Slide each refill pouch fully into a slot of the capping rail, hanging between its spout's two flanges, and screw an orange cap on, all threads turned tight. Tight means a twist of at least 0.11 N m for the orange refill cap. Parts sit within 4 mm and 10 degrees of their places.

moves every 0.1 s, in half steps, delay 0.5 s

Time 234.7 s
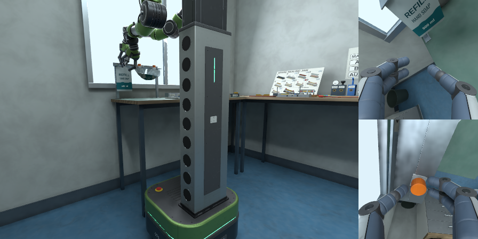C508 R390435618490598485584500446034t500474645i512525647m488525646e489387582 L409451571444567549580559511032t500525646i512476647m488476647e473409469

R504498498500556500500t500509497i500494498m500494498
R504498496500582500500t500503499i500498499m500499499
R504498496500596500500t500506499i500495499m500495499
R504498496502604500500t500509497i500493498m500492498
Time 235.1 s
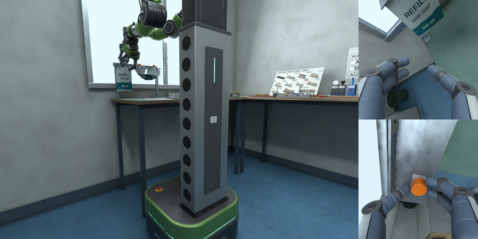C508 R390435618490598486582500442025t500478646i512520647m488520646e489387581 L409451571444567549580559511032t500525646i512476647m488476647e473409469

R502498496502606500500t500512495i500491497m500490497
R502498498502606500500t500510496m500492497
R502498498502606500500t500509497i500492498m500493498
R502498496500606500500t500508498
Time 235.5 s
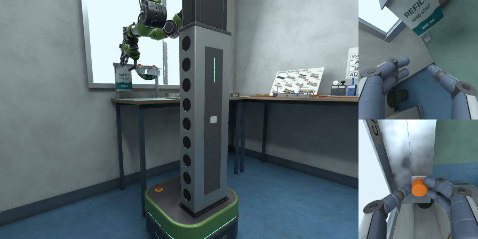C508 R390435618485598491552500415020t500481645i512518646m488519646e488387578 L409451571444567549580559511032t500525646i512476647m488476647e473409469

R502496496500604500500i500493498
R502496498500588500500
R502496498500568500500t500507497i500494498m500494498
R502498498500542500500t500506498m500495499
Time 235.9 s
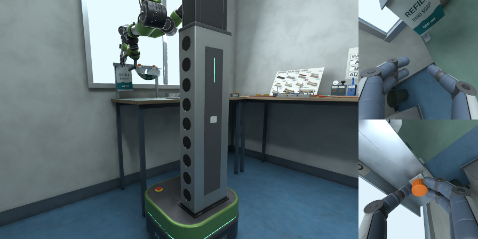C508 R390435618482598501492500400018t500482644i512517646m488518646e482382575 L409451571444567549580559511032t500525646i512476647m488476647e473409469

Ri500495499m500496499
hold
hold
Rt500506498
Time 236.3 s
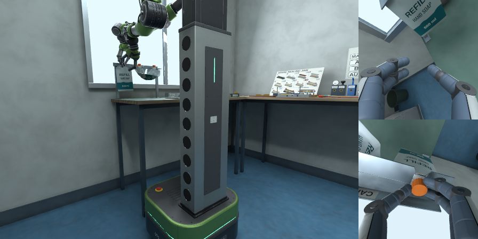C508 R390435618485598511442500418018t500482645i512517646m488518646e471369576 L409451571444567549580559511032t500525646i512476647m488476647e473409469

hold
Rt500505499i500496499
hold
hold
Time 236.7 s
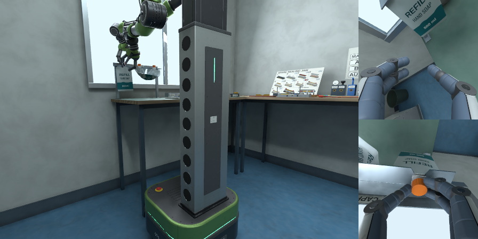C508 R390435618486598512435500424019t500482645i512517647m488518646e469364576 L409451571444567549580559511032t500525646i512476647m488476647e473409469

Rm500497499
Rt500504499i500497499
Rt500503499m500498499
R504498500500496500500t500501500i500499500m500499500
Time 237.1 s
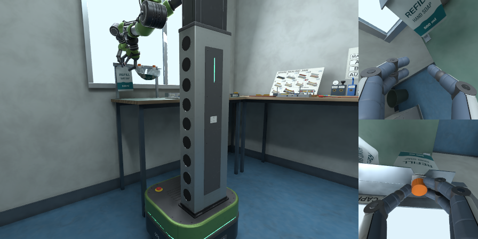C508 R390435618487598512435500424019t500481645i512517647m488518646e469364576 L409451571444567549580559511032t500525646i512476647m488476647e473409469

R504498500500490500500t500499500i500501500m500501500
R504498500500480500500t500498500i500502500m500502500
R504500500500468500500t500497500i500504500m500503500
R504500500500442500500t500496500i500505500m500504500
R506500500500416500500t500495500i500506500m500505500
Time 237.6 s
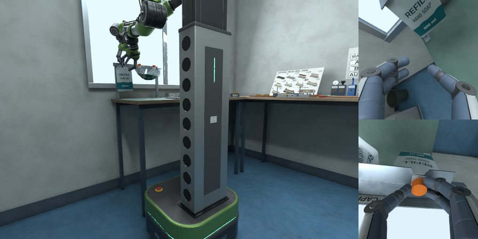C508 R390435618487598512435500424020t500481645i512517646m488518646e469364576 L409451571444567549580559511032t500525646i512476647m488476647e473409469

R506498502500396500500
R506496502500388500500
R504498502500386500500
R504498502500386502500
